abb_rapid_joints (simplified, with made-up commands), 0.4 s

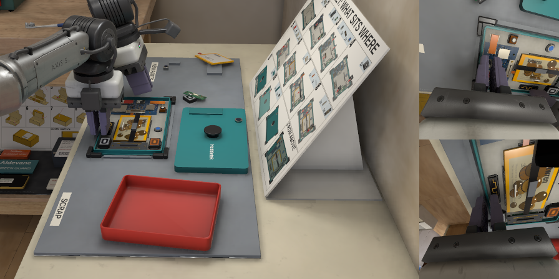R joints 85 3 -91 81 85 -88 -21, 514 85 32, 0 0 -100, 99 16 0, 9. L joints 87 46 -92 106 71 -81 71, 559 220 53, 29 4 -96, 15 -99 0, 7. Torso joints 278. Base. Camera 850 -690 518, -13 84 -53, 99 16 1
T_ROB_R: MoveAbsJ [84.7,3.5,-91.2,80.9,85.2,-87.8,-21.4], v10, fine, tool0;
T_ROB_R: g_MoveTo 8.9;
T_ROB_L: MoveAbsJ [86.5,45.7,-91.5,106.3,70.5,-81.2,71.3], v10, fine, tool0;
T_ROB_L: g_MoveTo 6.6;
Set_torso [277.8];
Set_base [0.0,0.0,0.0];

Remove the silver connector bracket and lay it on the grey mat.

T_ROB_R: MoveAbsJ [85.0,5.0,-89.0,81.0,86.9,-85.1,-23.1], v50, fine, tool0;
T_ROB_L: MoveAbsJ [86.3,45.2,-91.6,106.1,70.3,-81.1,71.6], v10, fine, tool0;
T_ROB_L: g_MoveTo 8.3;
Set_torso [280.0];
Set_base [0.0,-0.1,0.0];
